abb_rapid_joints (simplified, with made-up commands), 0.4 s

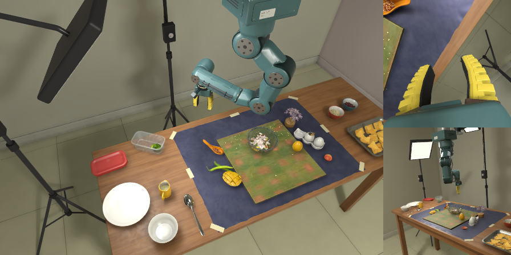R joints -39 -53 52 103 1 -102 82, 191 81 135, -1 1 -100, 69 73 0, 54. Torso joints 438. Base. Camera -692 508 1070, 61 -25 -75, -38 -92 0
MoveAbsJ [-38.9,-52.9,51.6,103.1,0.9,-101.7,82.4], v10, fine, tool0;
g_MoveTo 54.3;
Set_torso [437.8];
Set_base [0.0,0.0,0.0];

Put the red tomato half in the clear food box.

MoveAbsJ [-5.5,-53.9,51.0,104.1,0.3,-101.3,50.7], v400, fine, tool0;
g_MoveTo 53.6;
Set_base [0.0,0.1,0.0];
